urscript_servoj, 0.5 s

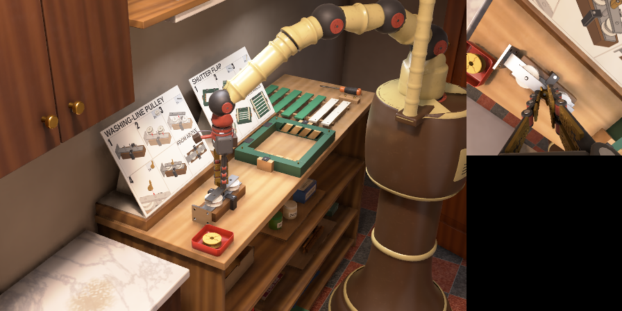R joints -67 59 18 49 0 54 -169, 338 723 93, -1 0 -100, 82 -57 -1, 16. Torso joints 408. Base. Camera -840 1986 1148, 58 -65 -49, -74 -67 1
servoj([-1.1671, 1.0214, 0.3208, 0.8545, 0.0067, 0.9400, -2.9458])
rq_move(224)
set_torso([0.408])
set_base([0.000, 0.000, 0.0000])

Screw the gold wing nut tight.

servoj([-1.1666, 1.0216, 0.3196, 0.8547, 0.0074, 0.9365, -1.9952])
rq_move(255)
set_base([0.000, 0.000, 0.0001])
